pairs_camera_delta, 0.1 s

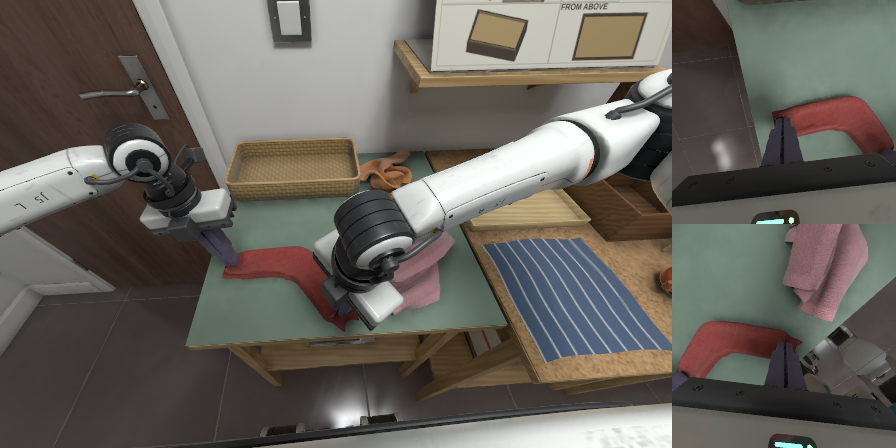R 12 149 457, -9 56 83, 61 68 -40, 2. L -218 71 523, 13 63 77, 99 -14 -6, 2. Base. Head -5 50. Camera 1273, 0 -64 -77

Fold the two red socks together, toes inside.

R: position x=+0 y=+1 z=-2 rotation rx=-0.6 ry=+0.4 rz=-0.4 grip=+34 | L: position x=+0 y=-2 z=-2 grip=+24 | base forward=+0 left=+0 turn_left=+0.0
